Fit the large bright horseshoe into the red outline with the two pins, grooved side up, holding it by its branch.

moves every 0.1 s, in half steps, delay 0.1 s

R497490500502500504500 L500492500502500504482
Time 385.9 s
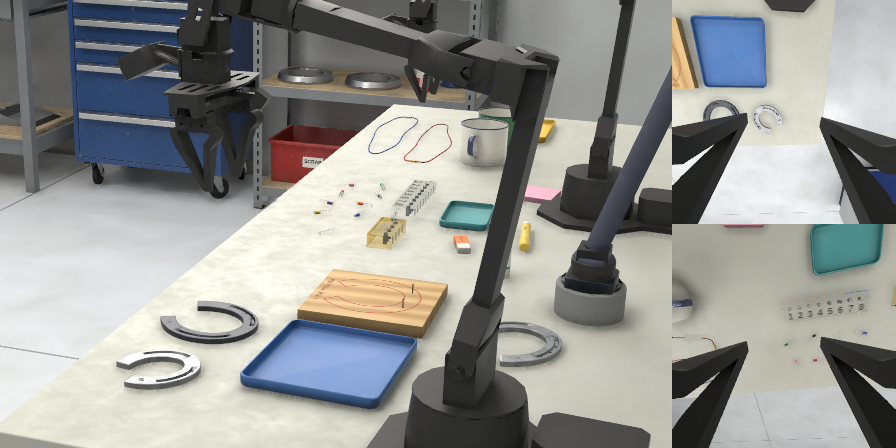C519 R543614775501600499465500406066 L468592554501600499464500407066

L509496505500498503500
L524504515500492500500
L549516532500486497500
L576526547500480497500
L594534560501476496500
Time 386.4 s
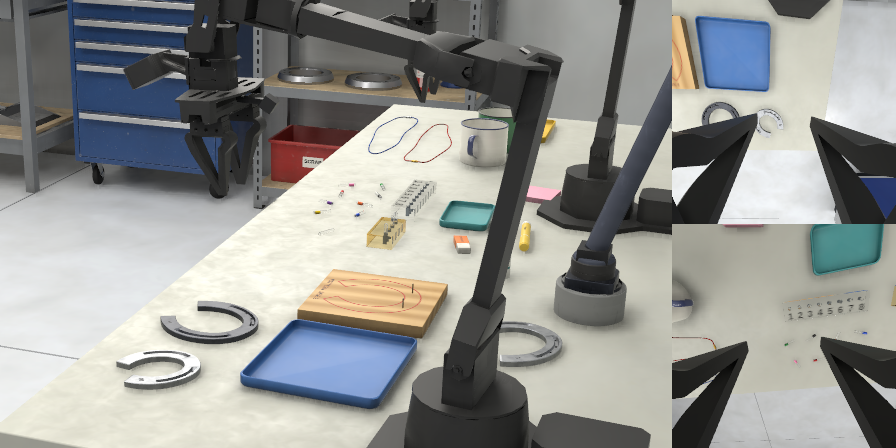C519 R543614775501600499465500406066 L474596557504600498472499404048

L605540565500474494500
L610544569501474493500
L613544569502472491500
L613546569502472491500
L614548567502472491500
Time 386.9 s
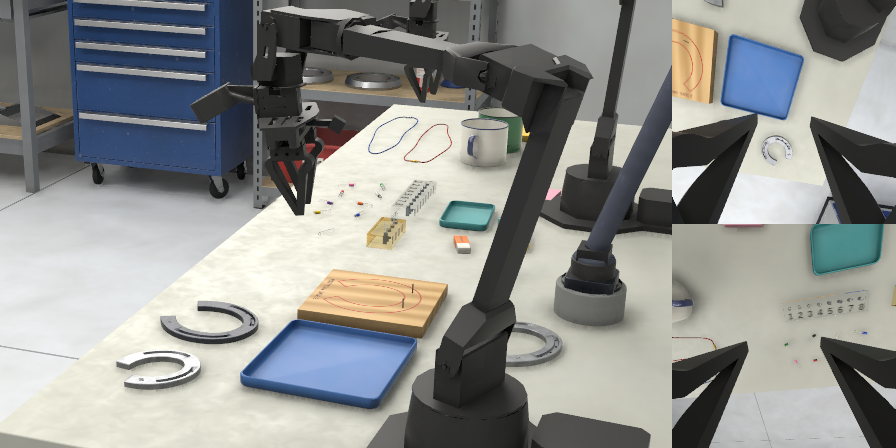C519 R543614775501600499465500406066 L495606571511599498494499400048

L614550567505472491500
L612552566505472491500
L611552565506472490500
L610550566506472490500
L610548569506472490500
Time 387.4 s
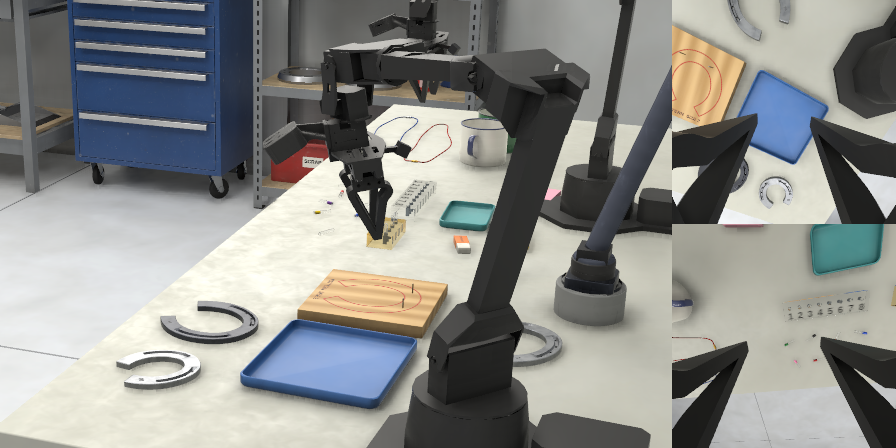C519 R543614775501600499465500406066 L517618585518598502516499401048

L611548570506472490500
L610552572505472488500
L611554573508472488500
L606558571508472488500
L600560565506474490500
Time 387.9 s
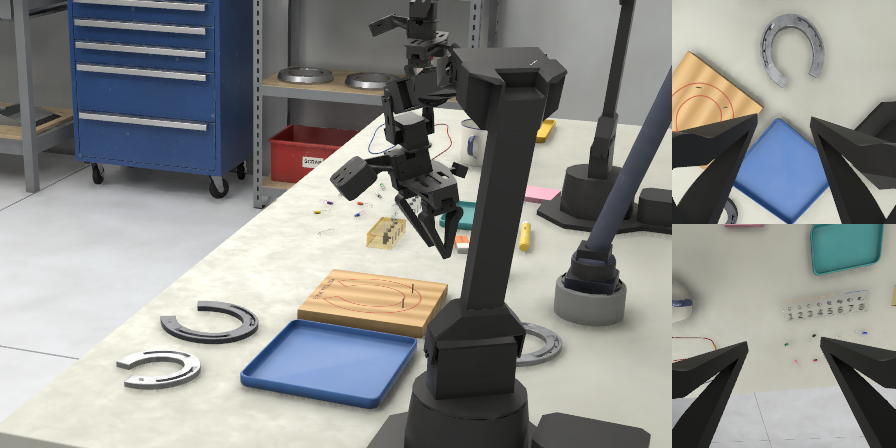C519 R543614775501600499465500406066 L539628599524597510536500407048

L588566558506476490500
L577572551507480492500
L563574544505484494500
L549572535504486495500
L534560525504490495500
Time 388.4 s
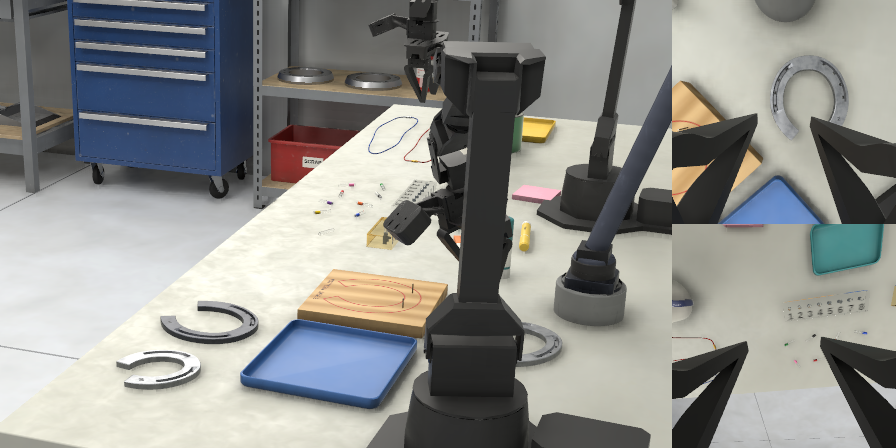C519 R543614775501600499465500406066 L554643608527595516549500413048

L522544514
L513526509
hold
hold
hold
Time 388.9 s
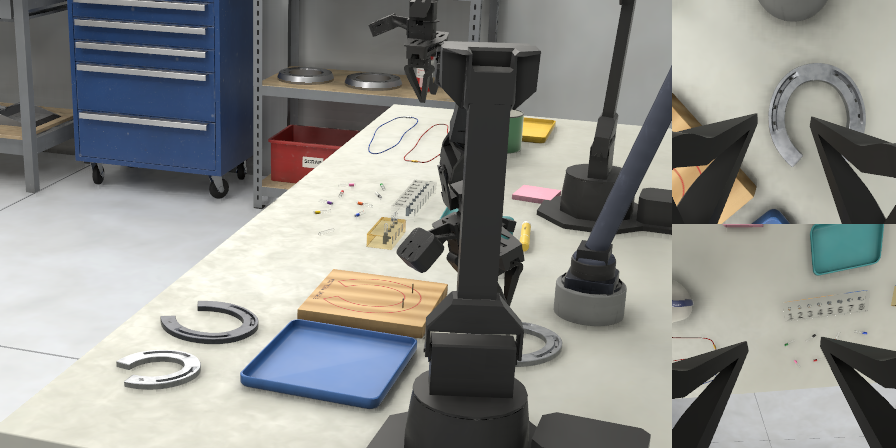C519 R543614775501600499465500406066 L556649610528594517551501414048

hold
L500520506503500497500
L498540511504500493500
L494554513
L490552515504496493500
L492542512
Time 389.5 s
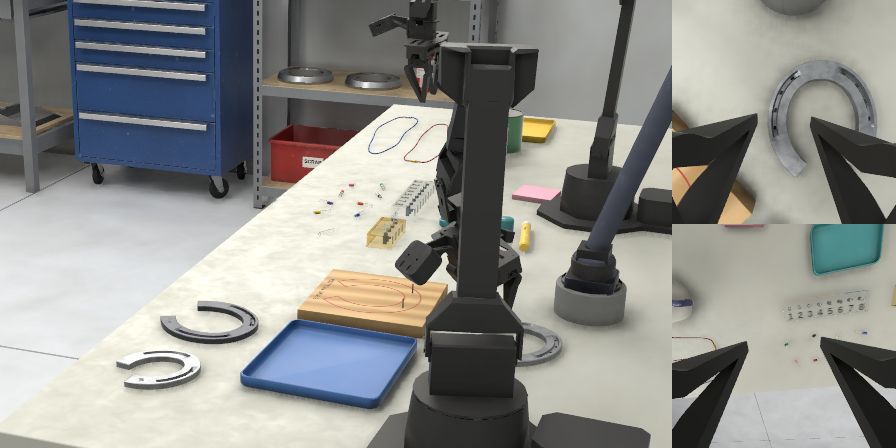C519 R543614775501600499465500406066 L556655611531593518550500414048

L495528509
L498516506
L499506504501498498500
hold
hold
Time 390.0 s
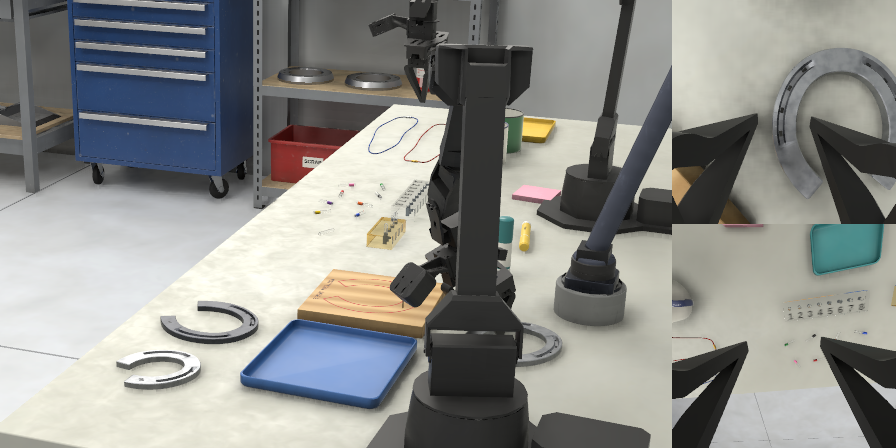C519 R543614775501600499465500406066 L555660612532593519552500414047

L497500503
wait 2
L497500503500500500460
L497500503500500500460
L499500502500500500460
L503500500500500500465
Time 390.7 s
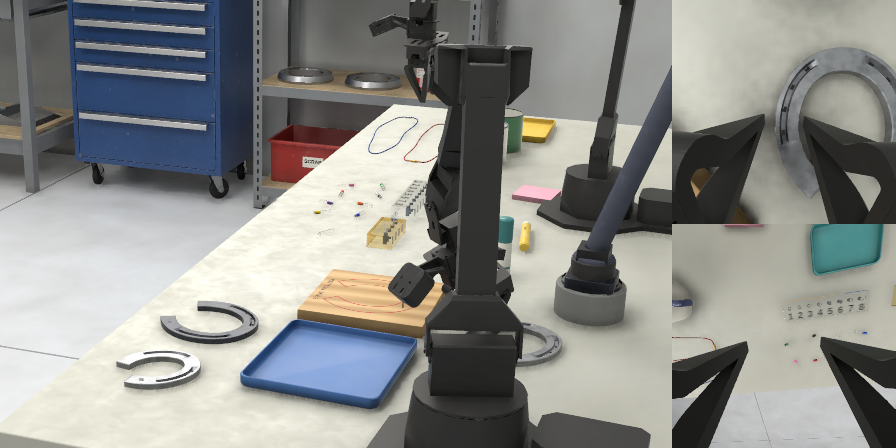C519 R543614775501600499465500406066 L555660613532593520552500415026

hold
hold
L503492500
L499480502
L496460505
L494436510
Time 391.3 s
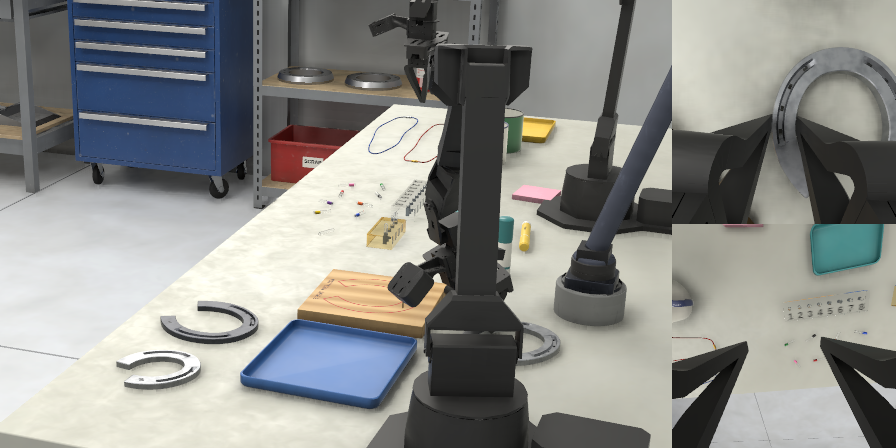C519 R543614775501600499465500406066 L555660612532593517551498414021

L491418519
L492418522
L494434519
hold
hold
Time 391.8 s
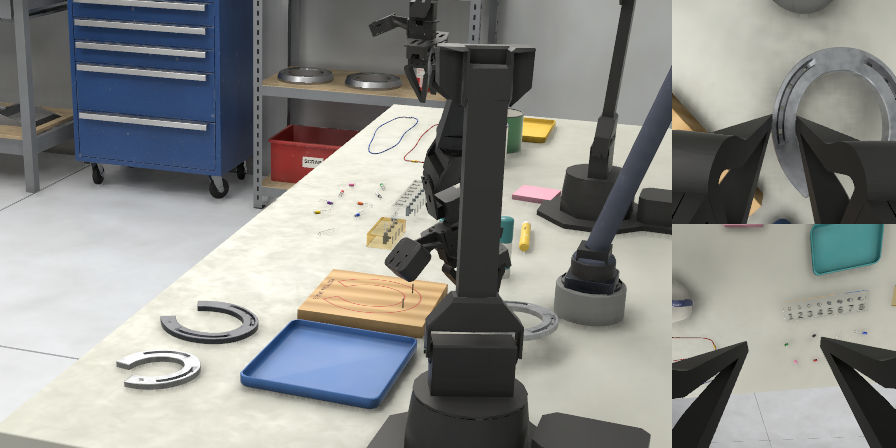C519 R543614775501600499465500406066 L554652612532593516551497414021

hold
L500470516
L493468523508502499500
L481464534508514499500
L462460549508532499500
L442460564504550498500
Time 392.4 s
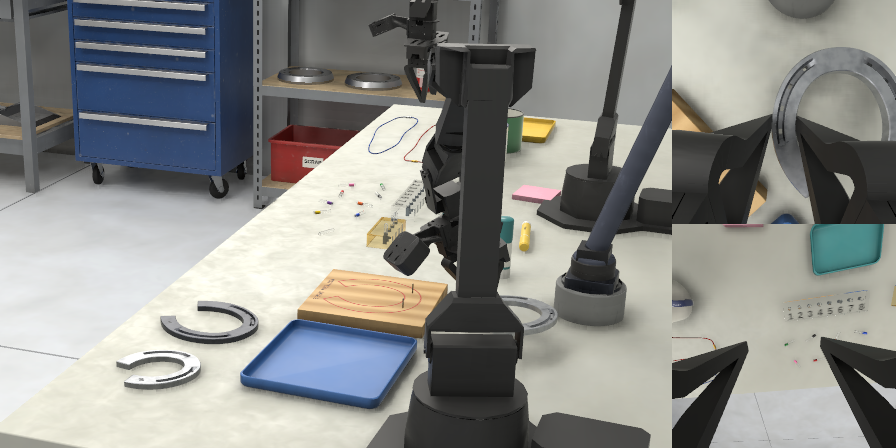C519 R543614775501600499465500406066 L552649614533593516546499411021

L426460576502564501500
L415456582502572501500
L412456586502574501500
L412460586502574501500
L418470579500568503500
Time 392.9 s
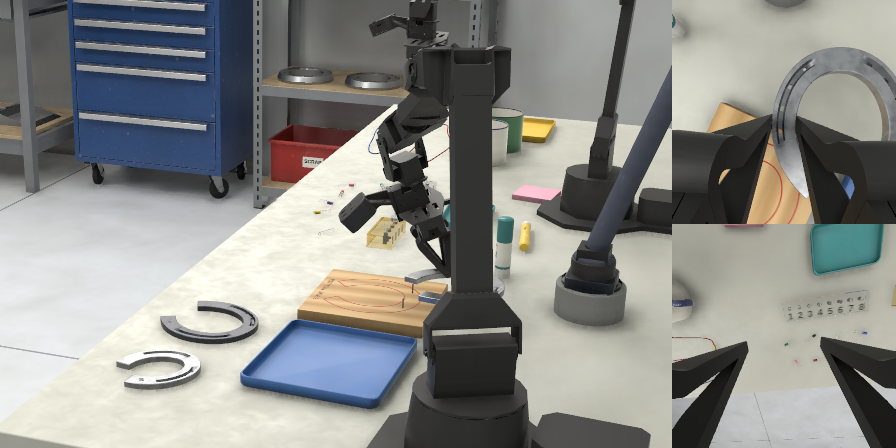C519 R543614775501600499465500406066 L538644628536593499499499400021

L426482573500558503500
L439494561502546501500
L451504547502532501500
L464506535503518503500
L476504524503508503500
